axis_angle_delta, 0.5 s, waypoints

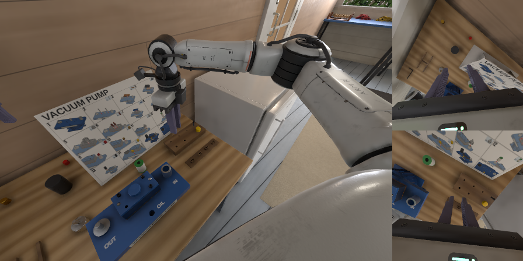R 517 -124 940, 0 0 -100, 70 -72 0, 22. L 540 282 1087, 0 0 -100, 91 -41 0, 54. Base. Camera 143 -34 1311, 63 -29 -72, -42 -91 0

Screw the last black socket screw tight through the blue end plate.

right position: 7.4 -7.9 -3.0; rotation: 0.00 0.00 1.00 56.7
left position: 0.0 0.0 -0.1; rotation: 0.30 0.06 0.95 0.7
base: 0.0 0.0 0.0
